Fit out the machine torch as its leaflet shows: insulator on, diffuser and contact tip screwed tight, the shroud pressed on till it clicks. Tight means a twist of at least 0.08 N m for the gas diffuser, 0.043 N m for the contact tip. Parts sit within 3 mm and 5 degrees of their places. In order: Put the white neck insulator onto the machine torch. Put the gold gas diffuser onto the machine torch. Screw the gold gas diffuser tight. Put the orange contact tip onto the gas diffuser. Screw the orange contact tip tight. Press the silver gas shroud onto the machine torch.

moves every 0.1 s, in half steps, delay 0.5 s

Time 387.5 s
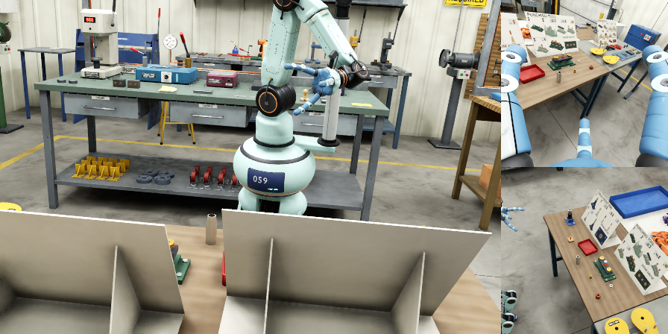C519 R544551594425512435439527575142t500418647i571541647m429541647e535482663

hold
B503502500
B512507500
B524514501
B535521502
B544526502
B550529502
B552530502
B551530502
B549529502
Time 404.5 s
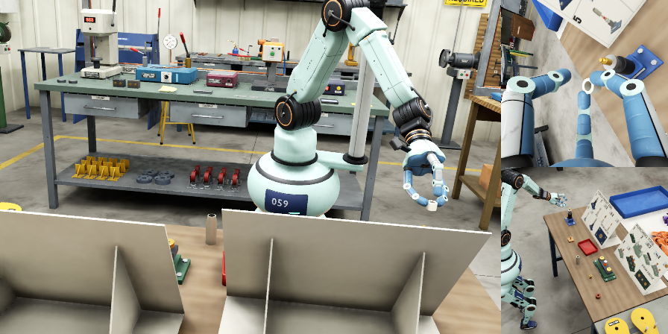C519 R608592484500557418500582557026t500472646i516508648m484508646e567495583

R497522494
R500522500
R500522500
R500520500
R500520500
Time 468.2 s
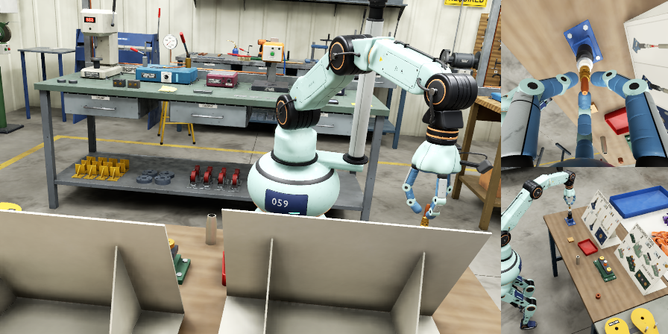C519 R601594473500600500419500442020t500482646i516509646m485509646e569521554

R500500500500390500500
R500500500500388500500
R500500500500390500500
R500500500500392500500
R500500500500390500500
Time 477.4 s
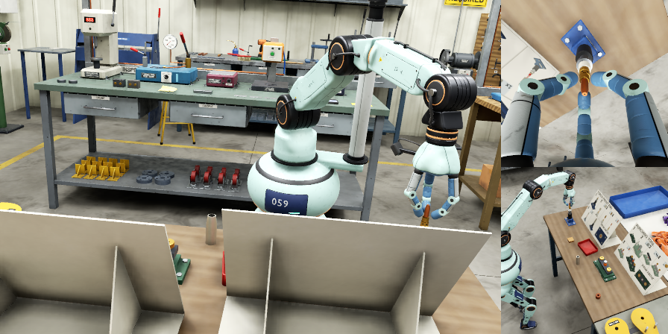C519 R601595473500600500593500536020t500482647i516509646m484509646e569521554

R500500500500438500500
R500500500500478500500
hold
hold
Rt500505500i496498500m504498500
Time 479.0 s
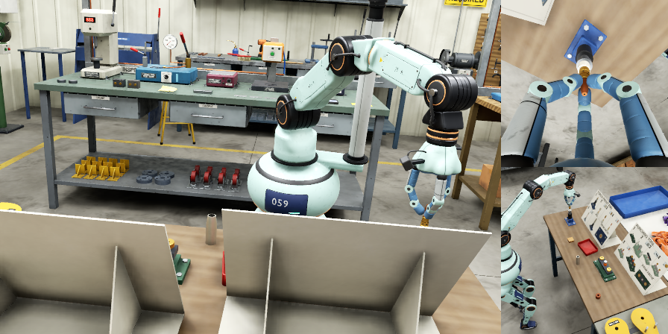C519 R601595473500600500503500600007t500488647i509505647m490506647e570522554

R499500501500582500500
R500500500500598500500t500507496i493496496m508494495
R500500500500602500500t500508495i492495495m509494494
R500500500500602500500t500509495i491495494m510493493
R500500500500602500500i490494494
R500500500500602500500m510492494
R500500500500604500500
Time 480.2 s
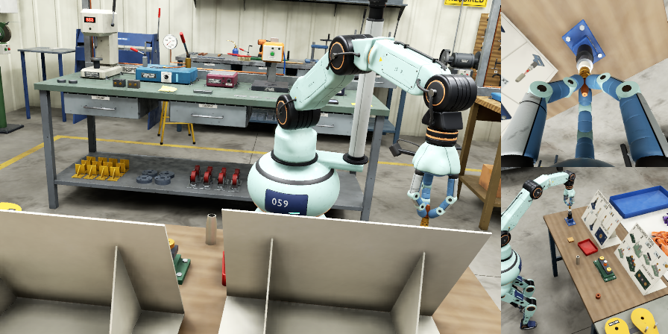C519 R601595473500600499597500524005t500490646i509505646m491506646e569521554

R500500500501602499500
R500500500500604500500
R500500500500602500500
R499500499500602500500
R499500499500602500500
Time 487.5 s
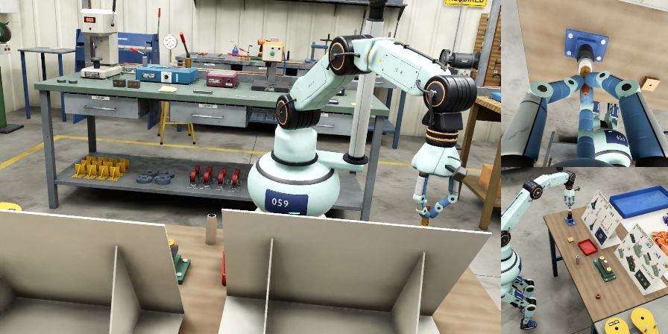C519 R601595473501600500411501545004t500491646i511502646m494507647e569521554

R497496497500512500500
R497496497500512500500i471494481m521477479
R497496497499510501500
R500500500500498500500i470495481m520476480
hold
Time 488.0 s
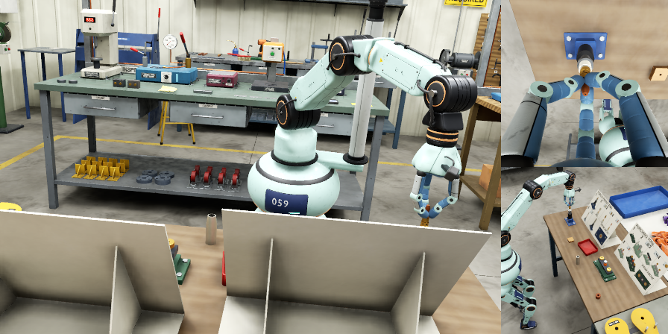C519 R601595473501600500419500558004t500491646i511502646m494507647e569521554

hold
Rt501520487i470496480m520475479
hold
Rt501514492i479495488m516484487
Rt500503499i495499498m504496498
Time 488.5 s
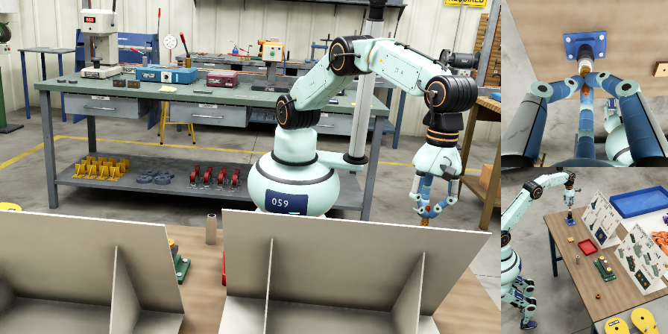C519 R602595473501600500421500562004t500491646i511503646m494507647e570522554

Rt500498500i501501500m499501500
Rt500496500i503502500m497501500
R499500499t500494500i505504500m492503500
Rt500488500i509509500m487504499
Rt500491500i506507500m488503499
Ri503504501m493501500
Ri500501501
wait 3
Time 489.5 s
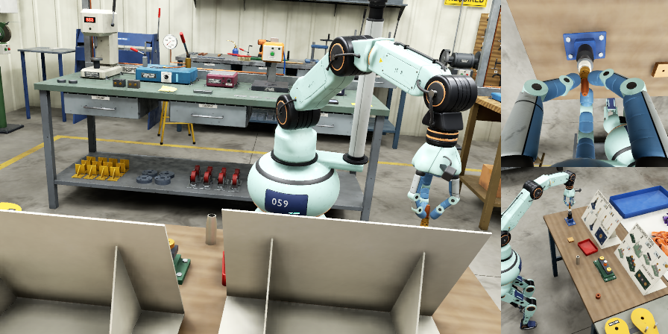C519 R601595473501600500421500562017t500484647i516506646m488510647e569522554

R500482500t500492500i507505500m493504500
R500462500499498499500t500489500i509506500m491505500
R499446501497494492500
R492440506498490482500
R462450517502488474500
R429468529505488472500
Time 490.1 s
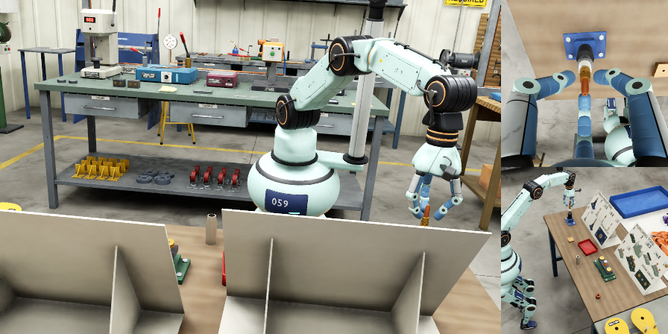C519 R601595473501600501421500562028t500478646i519510647m481511647e570522554

R406484538507492469500
R401496544506496467500
R401500544503500467500
R401500544500504467500
R397502546496508469500
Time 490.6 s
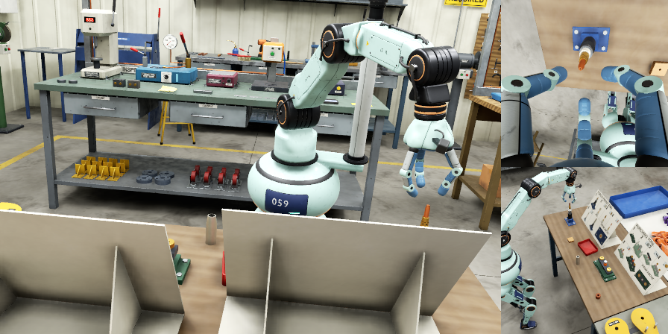C519 R596581475515599501418512555049t500467646i528516647m472516647e564514558

R397502546492512471500
R402502546489516473500
R405502546485520475500
R405502546481524479500
R407502544481526485500
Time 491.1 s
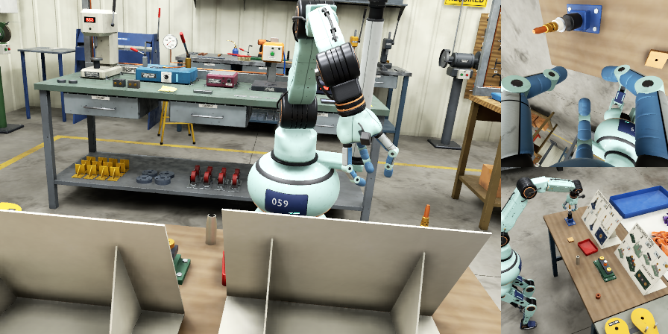C519 R570580487545589502425536555049t500467646i528516647m472516647e544501569

R412506544481526488500
R415510541480528489500
R418516541481530494500
R418520541481530496500
R418530541482532499500
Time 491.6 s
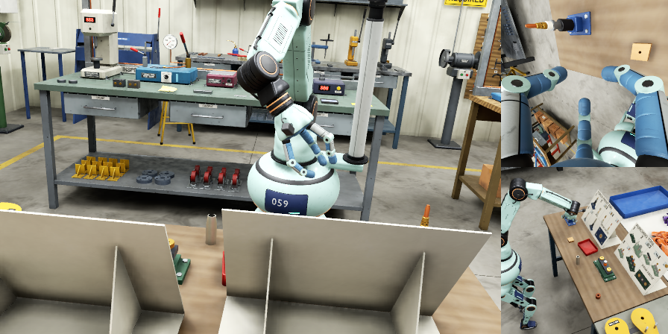C519 R543580499563575480447560560049t500467646i528516647m472516647e532493583

R421538538484534502500
R419546539486534503500
R421554538487534505500
R422562537490534507500
R425562536493532510500
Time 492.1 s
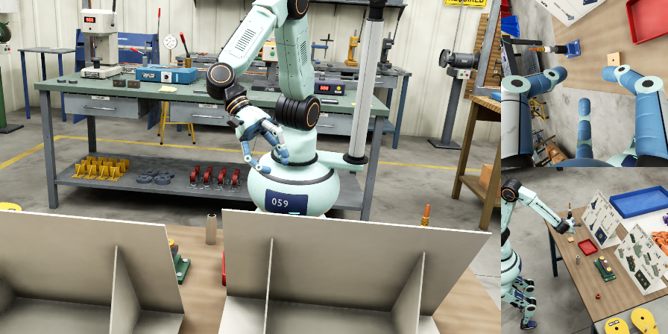C519 R520583510558564449469575559050t500467646i528516647m472516647e527489594

R432558532495528511500
R441550527498524511500
R457538520499518510500
R469526515500512508500
R483512506
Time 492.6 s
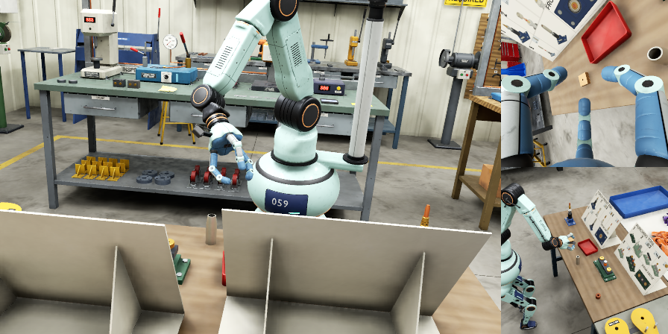C519 R497598520536558427485581557050t500467646i528516647m472516647e519490595

R496504502
hold
hold
R497514486
R496530472
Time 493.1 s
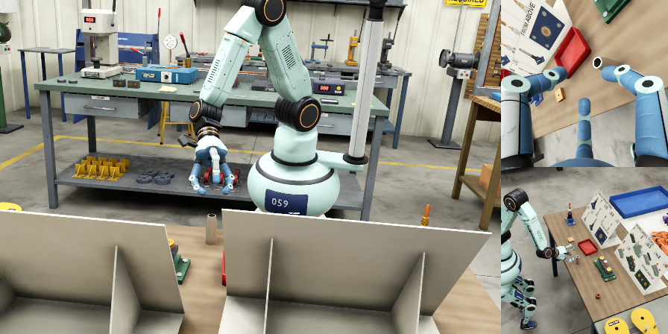C519 R484608526518559421488581557050t500467646i528516647m472516647e510494593

R496538466
R496536466
R498530473
R501524479
R502522480
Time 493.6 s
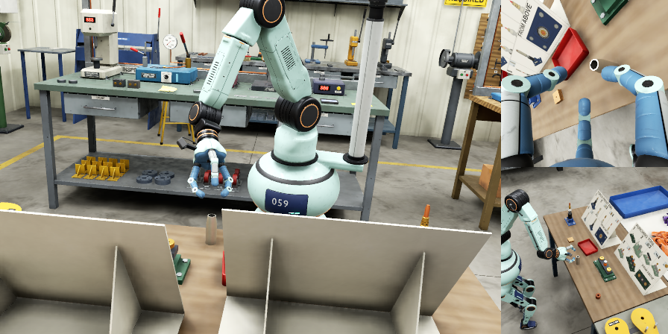C519 R483611524517559421487581557050t500467646i528516647m472516647e509495592

R504522481
R504520481
R502518483
R503512491
hold
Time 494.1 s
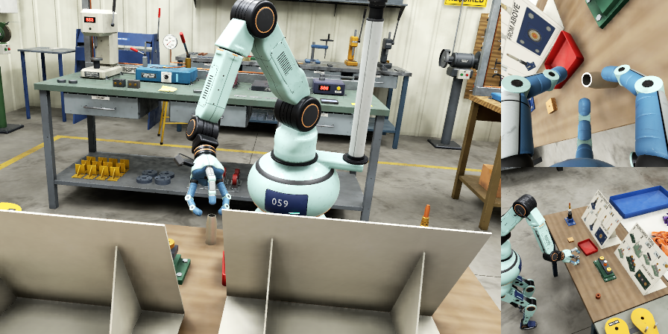C519 R483619516518559421487581557050t500467646i528516647m472516647e504502584

hold
R500500500t500506500i494497500m505497500
Rt500512500i489494500m511494500
Ri489494500
Rt500512500i489493500m511494500
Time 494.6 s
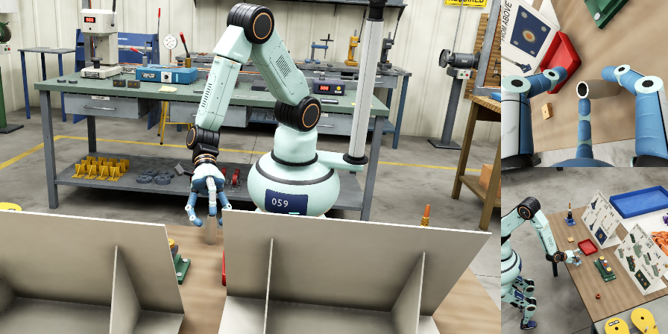C519 R484624513518559421487581558050t500467646i528516647m472516647e502506580

Rt500504500i497498499m502499499
Rt500501499i494497497m505497497
Rt500502497i490495494m510495494
Rt500506496i486493492m515493492
hold
hold
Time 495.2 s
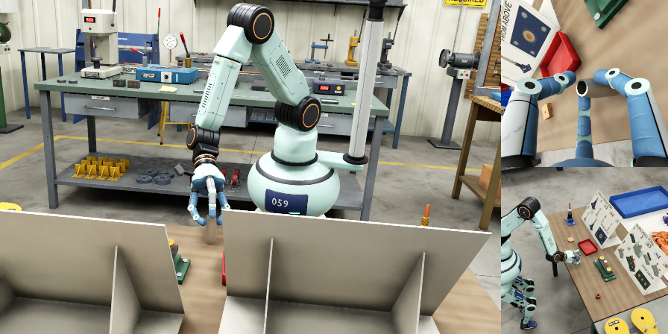C519 R484624513517559421487581558027t500481647i519510648m480511648e502506580

hold
Rt500504498i488496494
hold
hold
R500478500501502501500i488497495
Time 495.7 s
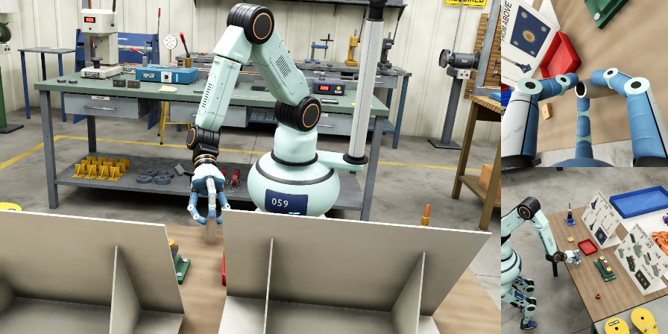C519 R484624513517559421487581558023t500483644i518508646m481509646e502506580

R504456498
R527442495501498501500
R552442488504494501500
R577448482506490500500
R595456477507486498500i487497495
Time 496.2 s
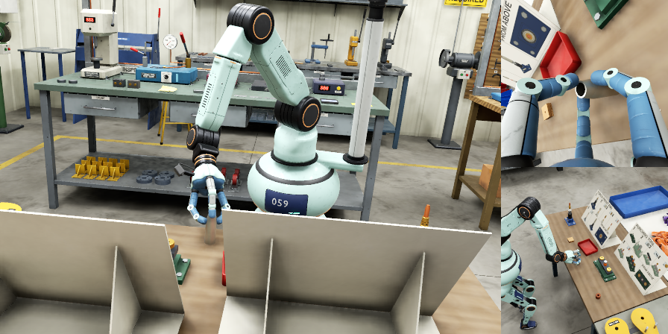C519 R484624513517559421488581558022t500483644i518508645m481509646e502506580

R601460474507484498500
R598462477504484498500
R598462477504484498500t500503499
R601460477504484498500
R601460477503484500500
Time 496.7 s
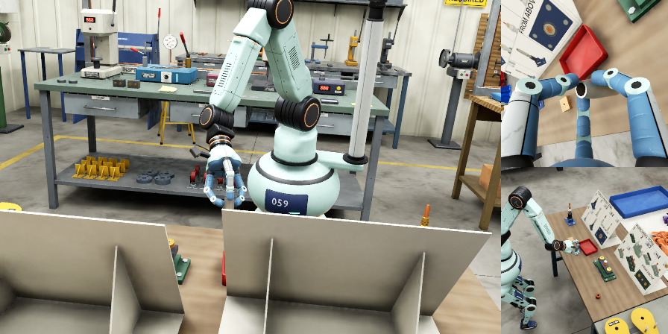C519 R497609509520562424484579560022t500483644i518508645m481509646e515496586

R602460475500484500500
R600460476500484500500
R598460477500486500500
R601460477499486499500
R601462477499486499500
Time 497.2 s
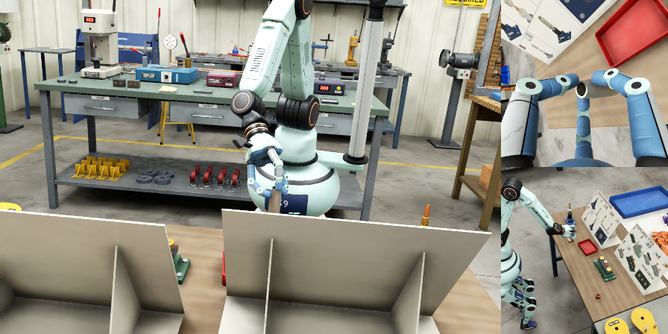C519 R525599503531565431476576561022t500483644i518509646m480509646e530489592

R598462477497488500500
R598462477496488499500
R598462477497488497500m515495494
R600460476497488497500
R598460477496490496500
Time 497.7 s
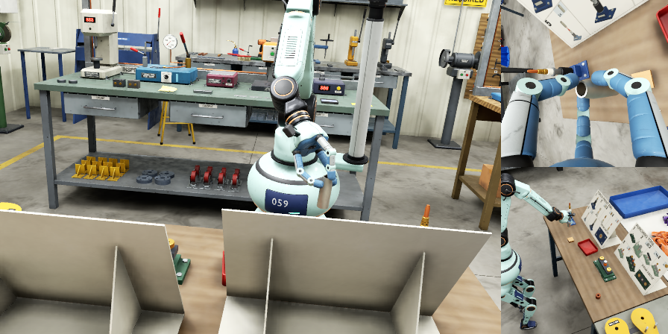C519 R553588496539565435467576557022t500483644i518509646m480509646e539485598

R598462477496492496500m515496493
R591464479496494496500
R580468482496496496500
R559476487496496496500
R538484492i487497494
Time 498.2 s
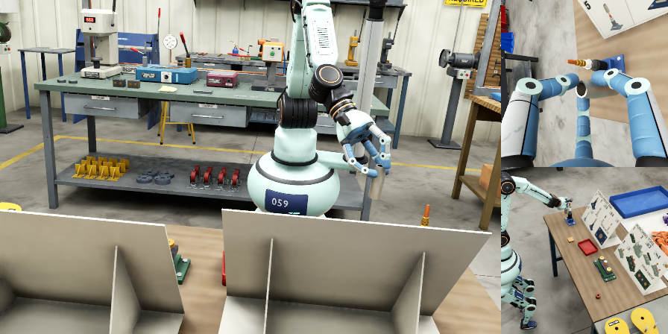C519 R581577490546563438462577551022t500483644i518509646m480509646e543485599

R520490497
R507496498499500499500
R500498500
Rm515496493
hold
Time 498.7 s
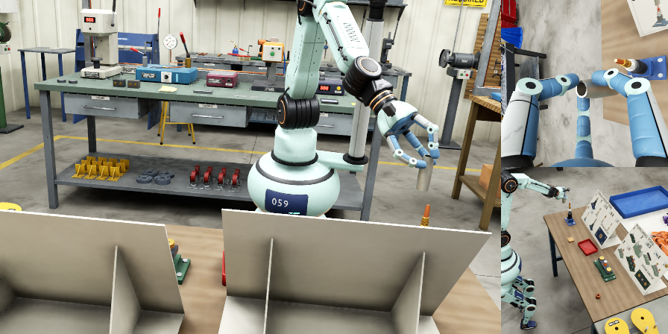C519 R602570485551560438462580546022t500483644i518509646m481509646e548486595

Ri487497495
R495502487
R489504465
R487510449
R485514445499500499500
R487524458t500502499m515496493
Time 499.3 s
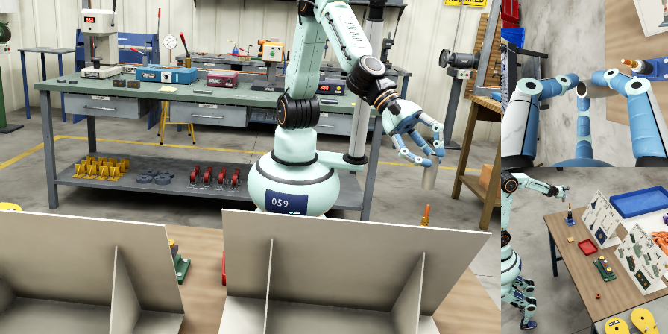C519 R604569485551559438463581546022t500484644i518509646m481509646e548486595

R494536480i486497494
R498544496
R500546500
R500546500
R500542500
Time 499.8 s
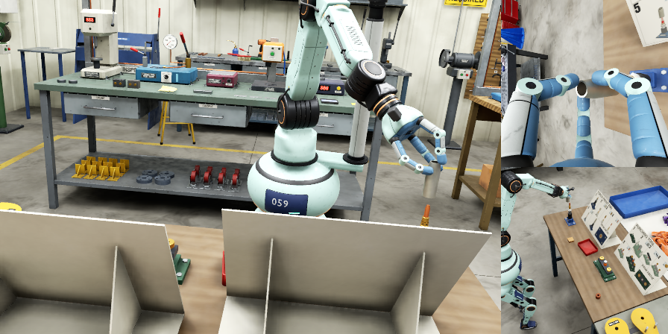C519 R601571475552559438463581545022t500484644i518509646m481509646e549490587

R500536500
R500530500m516496493
R500526500499500501500
R500524500
R500516500
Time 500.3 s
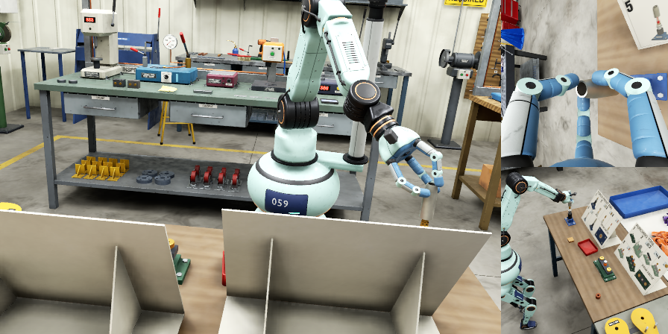C519 R601584472552559438463581545022t500483644i518509646m481509646e551494579

R497508500
hold
hold
hold
R500504500t500507497i481493490m522493489
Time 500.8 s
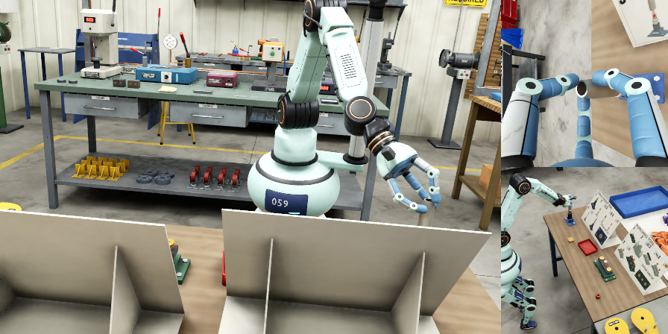C519 R601591472551559437462581545022t500484644i518509646m481509646e552496575

R500508500t500508496i479492489m523493487
R500510500m524493487
R500512500
R500516500
R500518500t500509496
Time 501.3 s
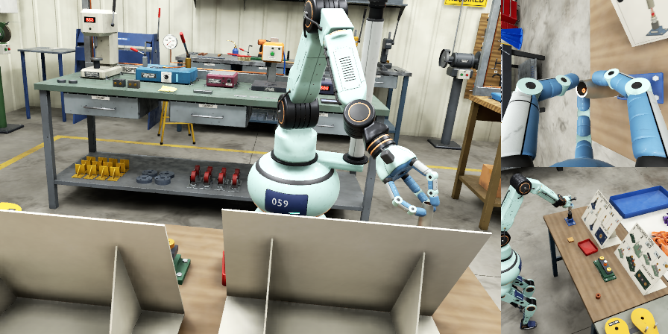C519 R600592472551559437462581545022t500484644i518509646m481509646e552497575

R499520499i479495490m523496489
R499522499
Rt500513494i481494490m520494491
R498518496
hold
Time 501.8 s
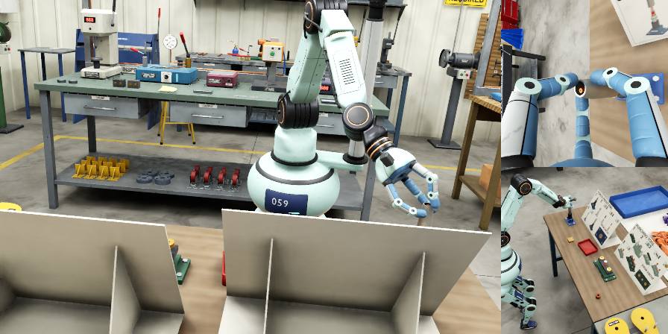C519 R601594473552558437463581544022t500482644i518506645m482506644e552498574

Ri481497492m520497492
hold
R498508496
R498502496
R498498496
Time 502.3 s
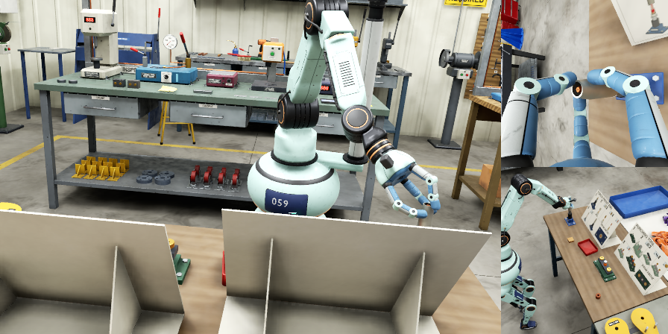C519 R601595473552558437462581544022t500480645i517503643m481503644e552498573

R499494499
Rm521496490
R497498497
R497498497
hold
R500500500500500500500
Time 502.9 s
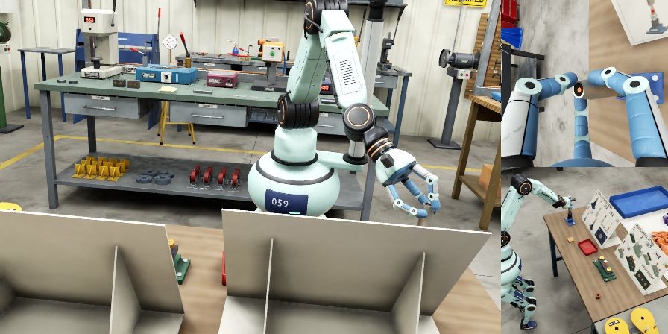C519 R601594473552559438462581545021t500482645i517505644m481505644e552498574

hold
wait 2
R500500500500500500500
hold
hold
Rt500511494i480495490m521493489
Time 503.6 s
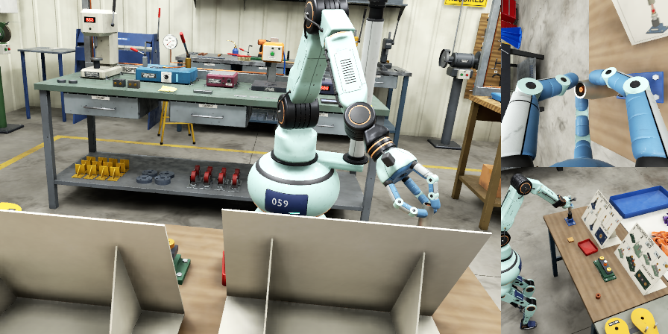C519 R601594473551559438462581545021t500483645i517505644m481506645e552497574

Rt500510494i482494490m519493490
R499500499t500505498i490498496m510497496
R497498497499502499500t500499500i500500501m500500501
Rt500498500i502501500m498501500
Rt500496500i504502500m497502500
Rt500491500i507506500m495505500
Rt500491501i507507501m494508501
Ri505507501m494509501
Rt500497501i502505501m498504501
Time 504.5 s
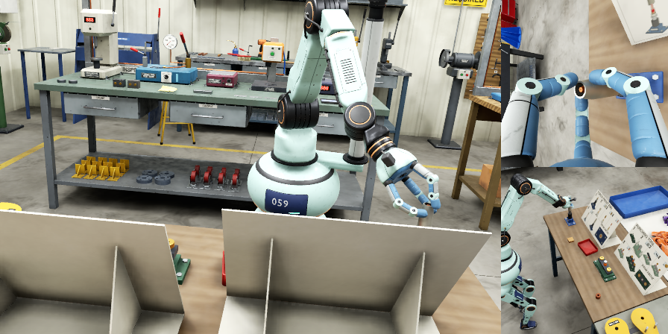C519 R601594473551559438462581545022t500482645i518505645m480506645e552497574

Rt500498501i501503501m501501501
hold
hold
hold
R495480506
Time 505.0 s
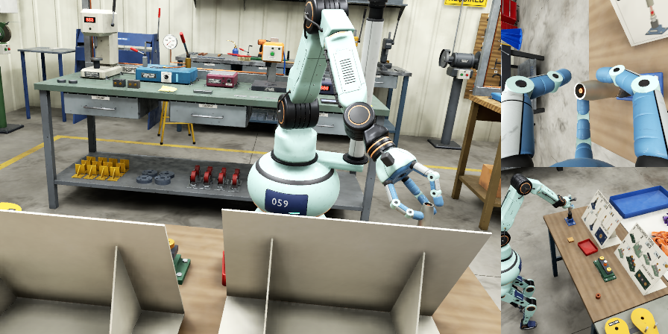C519 R601594472551559437462581545042t500472646i525513645m473515646e552497574

R489460512
R481450523
R474452533
R467452541
R465454546
R467464541
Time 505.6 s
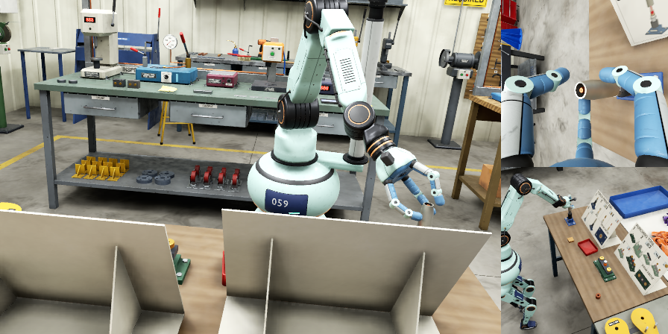C519 R600592473551559437462581545043t500470647i526515646m474515647e552497575

R475474529
R489486515
hold
hold
hold
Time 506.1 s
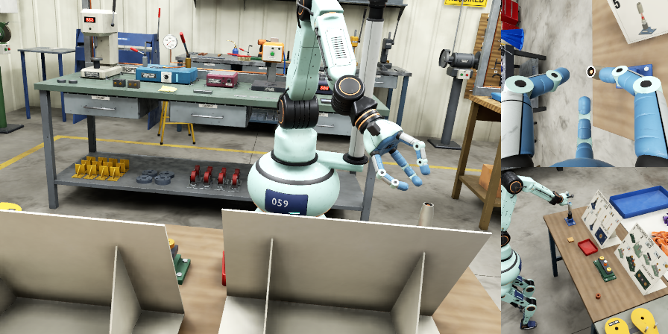C519 R593579482551558437463581545043t500470647i526515646m474515647e547488590

hold
hold
hold
hold
hold
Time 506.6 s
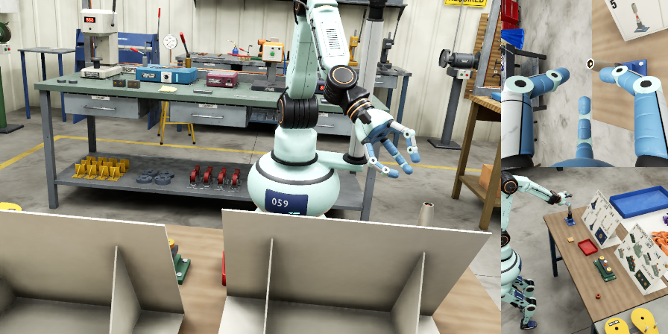C519 R589575486551559437462581545043t500470647i526515646m474515647e545486595

hold
hold
hold
hold
hold
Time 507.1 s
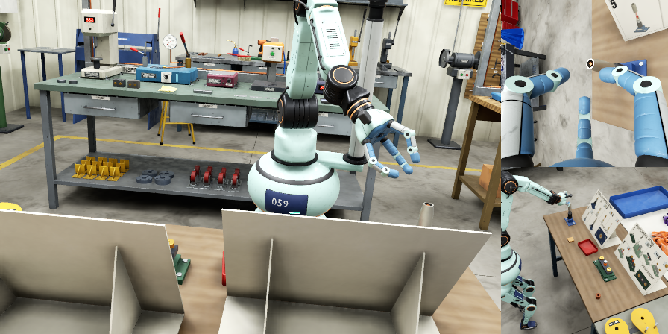C519 R589575486551559437462581545043t500470647i526515646m474515647e545486595

hold
hold
hold
hold
hold
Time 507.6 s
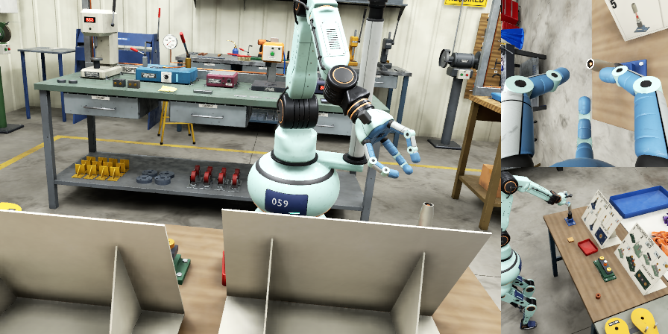C519 R589575486551559437462581545043t500470647i526515646m474515647e545486595

done
